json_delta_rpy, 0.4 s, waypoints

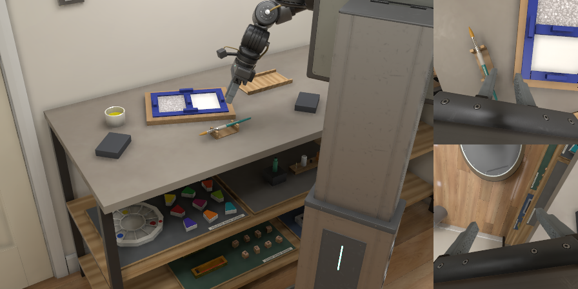R 314 42 945, 0 0 -100, 0 100 0, 110. L 213 508 897, -28 28 -92, 86 49 -11, 33. Base. Camera -1079 -151 1661, 73 40 -55, 48 -88 0

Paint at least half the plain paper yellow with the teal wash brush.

{"right": {"position": {"x": 0.0, "y": -0.2, "z": -0.1}}, "left": {"position": {"x": -32.8, "y": -28.6, "z": 0.8}, "rotation": {"roll": 8.2, "pitch": -1.2, "yaw": 26.7}}}
